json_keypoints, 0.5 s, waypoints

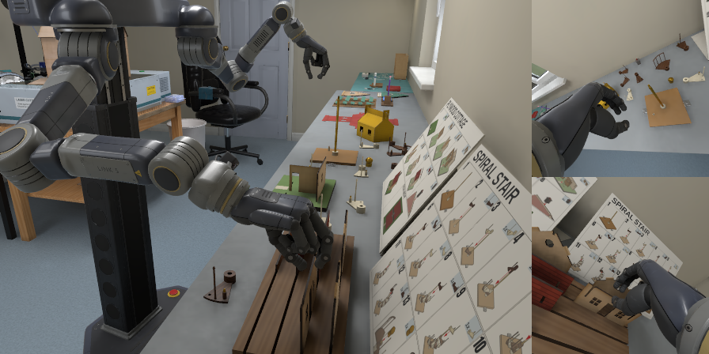R 657 -377 114, 43 8 -90, 88 17 44, 14, tips 15 32 124, 24 61 125, 7 61 125, -10 40 66, -22 39 59. L 359 521 282, 2 -1 -100, -87 -49 -1, 18, tips 15 -30 125, 23 -63 125, 6 -63 125, -10 -40 66, -21 -39 60. Base. Camera 817 -878 438, -40 85 -35, 91 42 0
{"right": {"points": [605.1, -387.2, 222.4, 641.7, -380.1, 107.0, 671.5, -374.2, 121.8], "thumb": [15.3, 32.3, 123.9], "index": [23.8, 61.2, 125.0], "middle": [6.8, 60.9, 125.2], "ring": [-9.6, 40.2, 66.2], "little": [-21.6, 39.2, 59.4]}, "left": {"points": [356.3, 521.5, 401.6, 342.5, 511.3, 281.4, 375.1, 529.8, 281.9], "thumb": [14.6, -30.4, 124.6], "index": [23.3, -63.0, 125.1], "middle": [6.4, -62.9, 125.0], "ring": [-9.9, -40.4, 66.0], "little": [-21.3, -39.0, 59.6]}, "base": [0.0, 0.0, 0.000]}

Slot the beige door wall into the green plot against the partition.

{"right": {"points": [604.9, -387.8, 195.0, 641.1, -380.2, 79.5, 671.9, -374.2, 94.8], "thumb": [15.3, 32.4, 123.9], "index": [23.0, 61.4, 125.3], "middle": [6.8, 61.1, 124.9], "ring": [-9.7, 40.2, 65.9], "little": [-21.3, 39.1, 59.0]}, "left": {"points": [356.5, 522.6, 401.1, 342.3, 512.1, 280.8, 375.6, 531.0, 281.4], "thumb": [14.7, -30.1, 124.7], "index": [23.3, -63.2, 125.2], "middle": [6.6, -63.7, 124.5], "ring": [-10.0, -39.9, 66.2], "little": [-21.6, -39.1, 59.6]}, "base": [-0.3, 0.2, 0.000]}
